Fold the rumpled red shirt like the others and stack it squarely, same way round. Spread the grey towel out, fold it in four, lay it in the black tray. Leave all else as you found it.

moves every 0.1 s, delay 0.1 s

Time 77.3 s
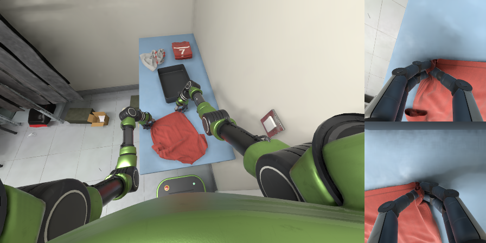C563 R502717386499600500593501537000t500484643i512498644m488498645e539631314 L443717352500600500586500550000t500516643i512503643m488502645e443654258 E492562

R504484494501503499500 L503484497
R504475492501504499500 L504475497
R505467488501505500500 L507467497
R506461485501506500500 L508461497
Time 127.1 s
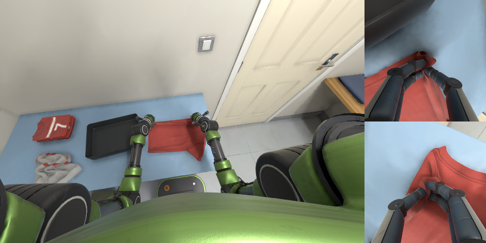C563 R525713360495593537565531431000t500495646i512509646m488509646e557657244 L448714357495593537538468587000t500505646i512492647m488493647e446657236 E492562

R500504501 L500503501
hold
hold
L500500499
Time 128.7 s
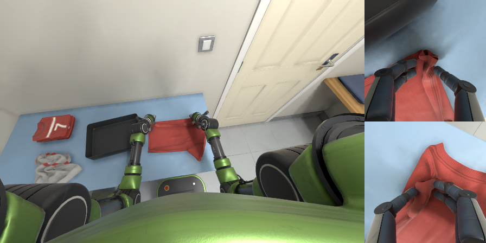C563 R525714357495596528566524429043t500469645i512529646m488529647e557657245 L449715354496596527537476590043t500531645i512471647m488471646e446657237 E492562

R501499491492500499500i500501500m500501500 L501499490492500499500i500499500m500499500
R501499491493500499500 L501499490492500499500
R501499491493500499500 L502499491492500499500
R502499491492500499500 L502499491493500499500
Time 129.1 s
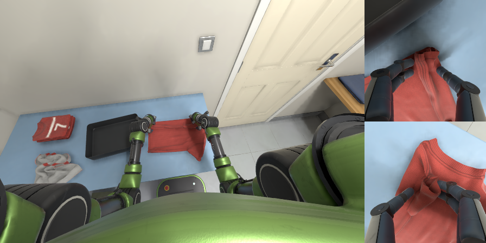C563 R526714355497598520566517427045t500468645i512530646m488530647e557657246 L449715351497598519537484591045t500531645i512470647m488470646e446657238 E492562

R501499491492500499500 L502499491493500499500
R501499491492500499500 L501500490492500499500
R501499491492500498500 L501500490492500499500
R501499491492500498500 L501500490492500499500
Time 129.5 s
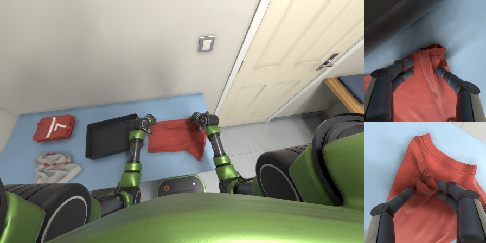C563 R526714352498599511567509426045t500469645i512530646m488530647e556657248 L450715348498599510537491592045t500531645i512470647m488470646e446657240 E492562

R501499491493500499500 L501500490493500499500
R502499491495500499500 L502499490495500499500
R502499490 L502499490
R502499490 L502499490
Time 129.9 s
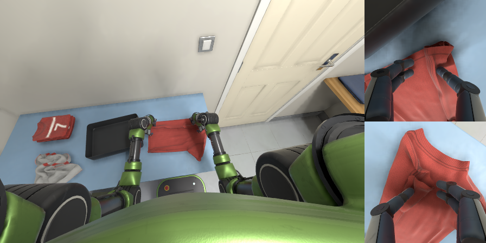C563 R527714349499600505567504425045t500468645i512530646m488530647e556657249 L450716345499600504537496593045t500531645i512470647m488470646e446657240 E492562

R501499490 L501500490
R501499490 L501500490
R501499491 L501500489
R501499490 L502500490
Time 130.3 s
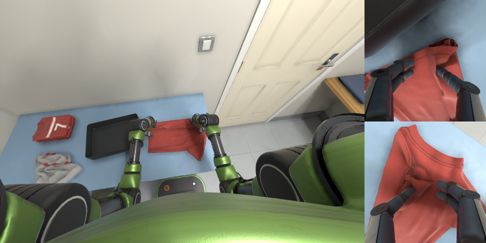C563 R527713346499600504567503425045t500468645i512530646m488530647e557657246 L451716342499600504537497593045t500531645i512470647m488470646e446657237 E492562

R501499491 L502500490
R501499493
L500499495
L500499498
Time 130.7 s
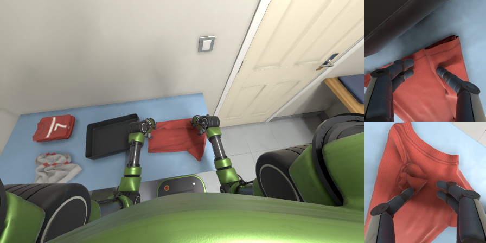C563 R527713344499600504567503425045t500469645i512530646m488530647e557657244 L451716340499600504537497593045t500531645i512470647m488470646e446657235 E492562

R500500499
hold
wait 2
R501495497 L500495497499500500500
R501490495499500500500 L500489495
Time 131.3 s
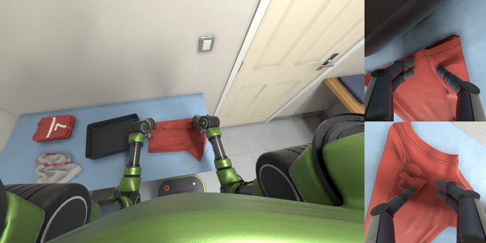C563 R527713344499600504567503425045t500469645i512530646m488530647e557657244 L451715340499600504537497593045t500531645i512470647m488470646e446657235 E492562

R501483492498500500500 L501482492498500500500
R501478488 L501476489
R502474481497500500500 L502471483498500499500
R503472473497500500500 L503468477497501499500
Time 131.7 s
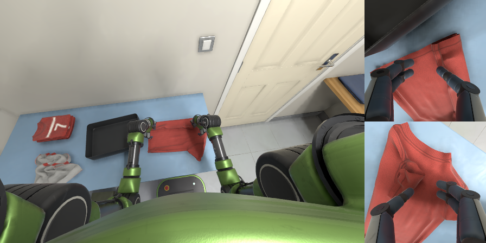C563 R528708341499600502567502425045t500469645i512530646m488530647e557657243 L451710337499600502537498593045t500531645i512470647m488470646e446657234 E492562

R505473465 L503470471
R505477459 L504473468498502500500
R506481456499499500500 L503478466499503500500
R506484455 L503482467500503500500
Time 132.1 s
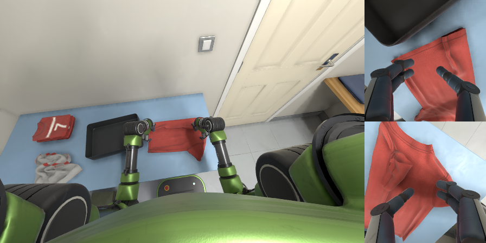C563 R529699329499600500567501425045t500469645i512530646m488530647e560655232 L452700327500600500539500592045t500531645i512470647m488470646e447657225 E492562

R506487454500498500500 L503486467500503500500
R506490454 L503489468500503500500
R506492453 L503491468499503500500
R506494453500499500500 L502493469499503500500
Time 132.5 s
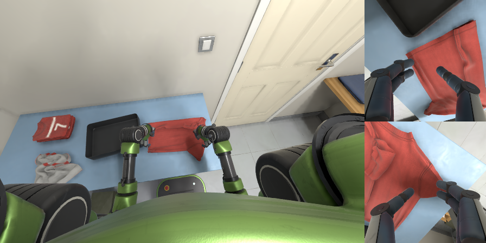C563 R531696316499600500568501427045t500469645i512530646m488530647e563652222 L453696318500600500541500591045t500531645i512470647m488470646e447656218 E492562

R506496457 L502495472
R505497463 L501497476500502500500
R504498471 L501498481
R503499478 L501499486
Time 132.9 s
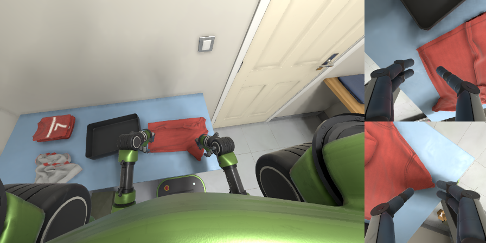C562 R533695303499600500568501427045t500469645i512530646m488530647e567646208 L454695310500600500544500590045t500531645i512470647m488470646e446654210 E492562

R502500487
R501500494
L500500499
hold
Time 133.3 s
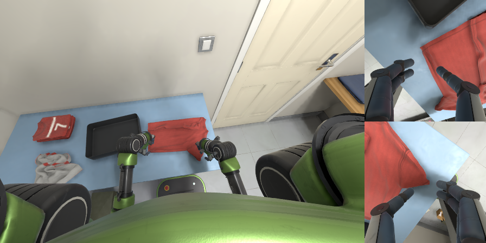C562 R534695299499600500568501427045t500469645i512530646m488530647e569642203 L454694307500600500544500590045t500531645i512470647m488470646e446652206 E492562

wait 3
R500500500 L500500500
L500500501
hold
hold
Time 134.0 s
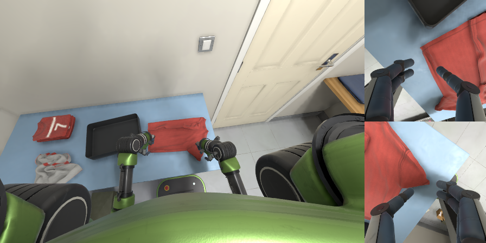C562 R534695299499600500568501427045t500469645i512530646m488530647e569642203 L454694307500600500544500590045t500531645i512470647m488470646e446652207 E492562

R500500500
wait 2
R499504501500499500500 L499504500
R499509502500498500500 L499508500500499500500
R498516504500497500500 L499515501500497500500
R498522504500496499500 L499520502500496500500
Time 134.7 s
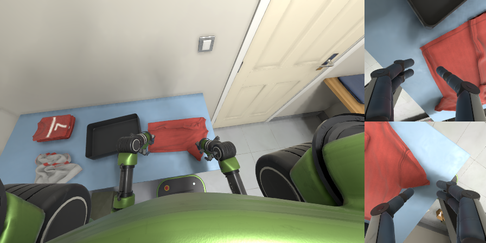C562 R533696299499600500569501428045t500469645i512530646m488530647e569643204 L454696307500600500544500590045t500531645i512470647m488470646e447652206 E492562

R498525505500496499500 L499524502500495500500
R498526504500496500500 L498527502500495500500
R498526504500496500500 L499527501501494500500
R498526502500496500500 L499527501501494500500
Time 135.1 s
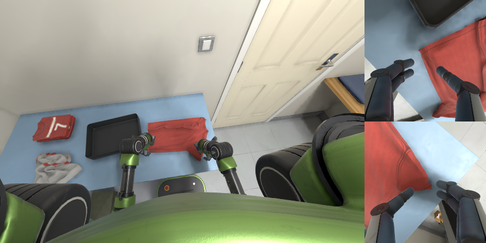C562 R533704301500600500572500431045t500469645i512530646m488530647e568644206 L453704308500600499539501592045t500531645i512470647m488470646e446652206 E492562

R499525501500496500500 L500527500
R499524500 L500527500500497500500
R500520500 L500523500
R500516500 L500518500
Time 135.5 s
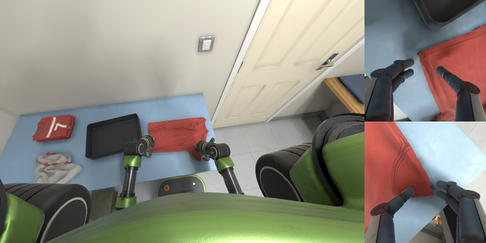C562 R532711301500600500575500434045t500469645i512530646m488530647e568645207 L453711308500600500535500594045t500531645i512470647m488470646e446652206 E492562

L500511500
hold
hold
hold
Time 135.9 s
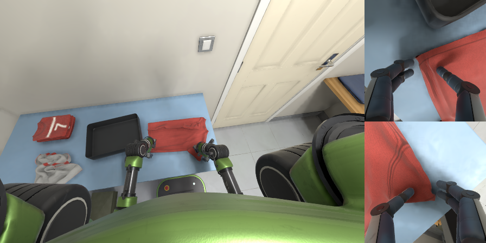C562 R532715301500600500575500434045t500469645i512530646m488530647e567645207 L453716308500600500534500594045t500531645i512470647m488470646e446652206 E492562

R500501500 L501500498
R500502500 L502501497
R500503500 L503501496
R500503499 L503502496
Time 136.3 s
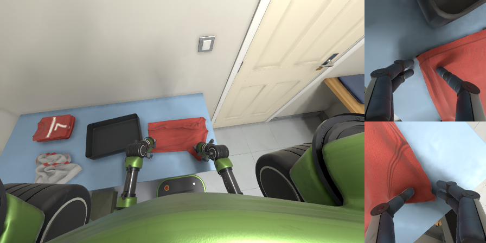C562 R532716301500600500575500434045t500469645i512530646m488530647e567645208 L454717308500600500534500594045t500531645i512470647m488470646e446652206 E492562

hold
hold
R500500500 L501500499
hold
hold
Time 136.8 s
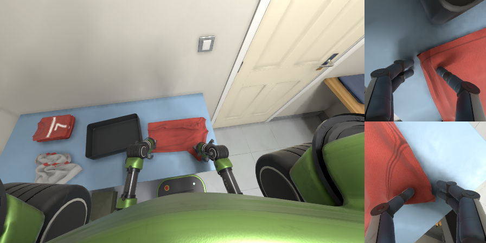C562 R532717301500600500575500434045t500469645i512530646m488530647e567645208 L454717307500600500534500594045t500531645i512470647m488470646e445652205 E492562

hold
R500501500
L500501500
R500502500 L500502500
R500503499
R500504499
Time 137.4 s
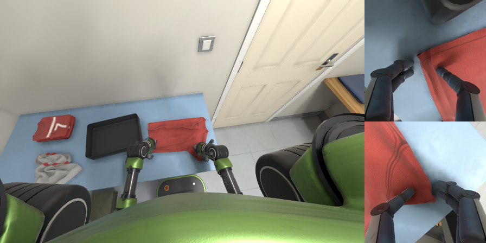C562 R532717301500600500575500434045t500469645i512530646m488530647e567645208 L454717307500600500534500594045t500531645i512470647m488470646e445652205 E492562

R500504499
R500503500 L500501499
R500503500
R500503500
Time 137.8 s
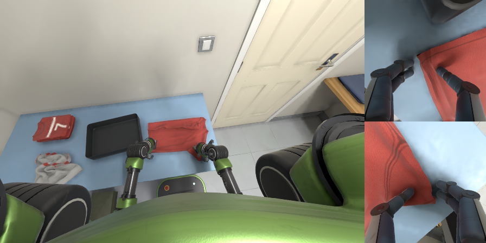C562 R532718301500600500575500434045t500468645i512530646m488530647e567645208 L454718307500600500534500594045t500531645i512470647m488470646e445652205 E492562

L500501500
R501503499
hold
hold
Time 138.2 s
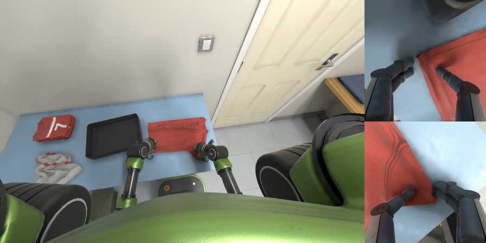C562 R532718301499600500575501434044t500469645i512530646m488530647e567645208 L454718307500600500534500594045t500531645i512470647m488470646e445652205 E492562

Rt500500501
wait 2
Rt500505500i500495500m500495500 Lt500495500i500505500m500505500
hold
Rt500505500m500495500 Lt500495500i500505500
Rt500505500i500496500m500495500 Lt500495500i500505500m500504500
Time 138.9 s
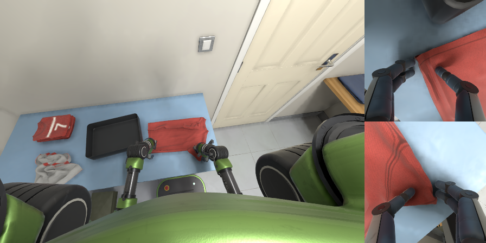C562 R532718301499600501575501434038t500471645i512527646m488527647e567645208 L454718307500600500534500594038t500528645i512473647m488473646e445652205 E492562

Rt500505500i500496500m500495500 Li500505500m500504500
Rt500505500i500496500m500495500 L500501500t500496500i500505500m500504500
Rt500504500i500496500m500495500 Lt500496500i500505500m500504500
Rt500504500i500496500m500495500 L500502500t500495500i500505500m500504500
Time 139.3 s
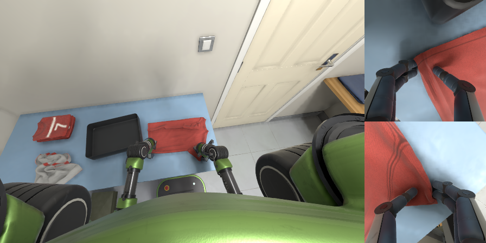C562 R532718301499600501575501434028t500477645i512522646m488521647e567645208 L454718307500600500534500594027t500523645i512479647m488478646e445652205 E492562

Rt500504500i500496500m500495500 Li500505500m500504500
Rt500504500i500496500m500495500 Lt500496500i500505500m500504500
Rt500504500i500496500m500495500 Lt500496500i500505500m500504500
Ri500496500m500495500 Lt500496500i500505500m500504500
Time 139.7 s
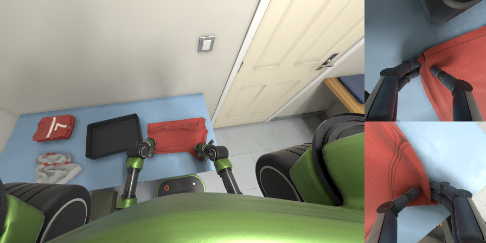C562 R532718301499600500575501434020t500480645i512518646m488516647e567645208 L454718307500600500534500594019t500519645i512484647m488482646e445652205 E492562

Rt500503501i500496500m500495500 L500502499t500496500i500505500m500504500
Rt500503501i500496500m500495500 Lt500496500i500505500m500504500
Rt500504501i500496500m500495500 Lt500496501i500505500m500504501
Rt500504500i500496500m500495500 Lt500496501i500506500m500504501
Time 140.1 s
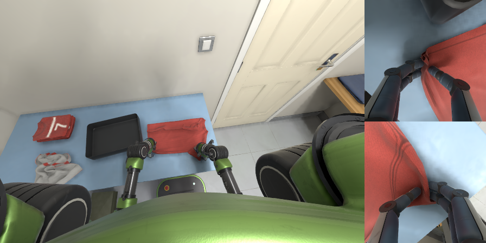C562 R532718301499600500575501434010t500484645i512513646m488509647e567645208 L454718307500600500534500594008t500514645i512490647m488487646e445652205 E492562

R501503499t500505500i500495500m500494500 Lt500496500i500506500m500505500
Rt500505500i500495500m500494500 Lt500495500i500506500m500506500
Rt500499500i500495500m500494499 Lt500499500i500506499m500507499
R501502499i500495500 Lm500507500
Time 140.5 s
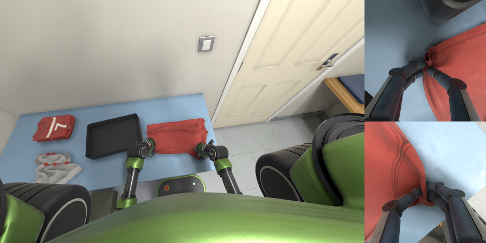C562 R532718302499600500575501434002t500488645i512508647m488505647e567645208 L454718308500600500534499594001t500511646i512494648m488491647e445652205 E492562

Ri500495500m500496499 Lm500507499
Ri500494499 L500502499t500493497i500507497m500506497
R500503500t500505499i500496498m500495498 Lt500482491i500516492m500514492
Rt500516493i500488494m500486493 Lt500472484i500524486m500521487
Rt500526486i500481489m500478487 Lt500470481i500526484m500524486
Rt500528483i500479487m500476485 Lt500470482i500525485m500523487
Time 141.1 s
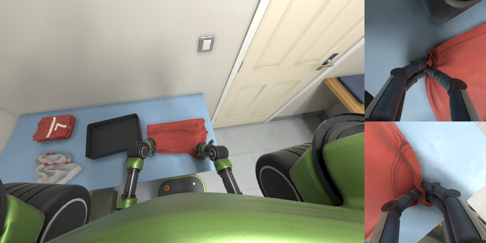C562 R532718301500600500575500434000t500487644i512502646m488502647e567646208 L454718307500600500534500594000t500510645i512497647m488496646e445652205 E492562

R500502499t500528484 L500502500m500522487
hold
hold
R501502499
R501503499
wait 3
R500500500
R500496500499500499500 L500500500
R500491501 L499498500
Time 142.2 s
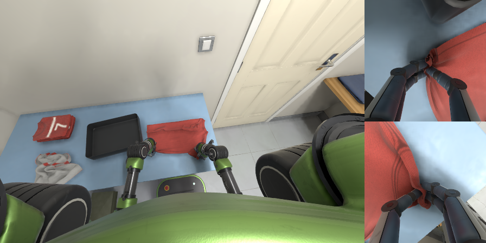C562 R532718301500600500575500434000t500488644i512501645m488501646e567646208 L454718307500600500534500594000t500510645i512497647m488496646e445652205 E492562

R500485503 L499496500499500500500
R499479505499500499500 L499494501
R499475508t500526485i500481489 L500492502498500500500
R498473510498501499500 L500491503498501500500
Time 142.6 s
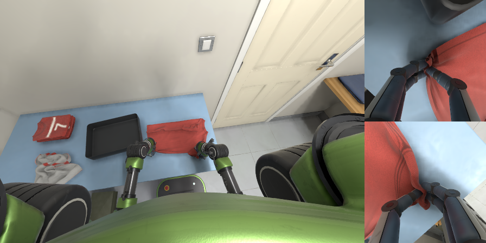C562 R532714302501600499575499434000t500488644i512501645m488501646e567646209 L454717307500600499534501594000t500510645i512497647m488496646e445652206 E492562

R498474513 L499490504497501500500
R498475516497500500500 L499490505497502500500
R497477518497500500500 L498491506496502500500
R497479521497500500500 L498492506496502499500
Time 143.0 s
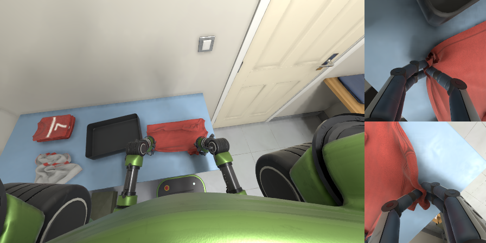C562 R532706306501600498575497434000t500488644i512501645m488501646e566648212 L454714308500600497535503594000t500510645i512497647m488496646e446653208 E492562

R497481522497500499500 L498493507495501499500
R497484524497500499500 L498494508495502499500
R496485525496500499500 L499494508494502499500
R496488527496500499500 L498495508495502499500
